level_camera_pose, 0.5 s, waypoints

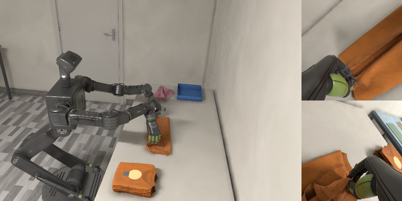R 67 992 1318, -3 100 8, 41 8 -91, 0, tips 15 44 122, 21 57 125, 4 56 124, -13 52 122, -28 54 109. L 62 1013 1654, -21 98 0, -98 -21 2, 0, tips 16 -48 121, 16 -60 125, 4 -55 123, -12 -53 122, -28 -55 110. Base. Camera 1827, 2 47 88, 100 -4 0
R517748580497600508541508409000t500500500i500500500m500500500r500500500l500500500 L516753663479598500402479502000t500500500i500500500m500500500r500500500l500500500 B500500500

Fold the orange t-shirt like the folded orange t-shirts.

R516748580498600506541507409000t501505498i500494498m500498499r500502500l500501500 L516753663479598500402479501000t503475486i503522491m501505498
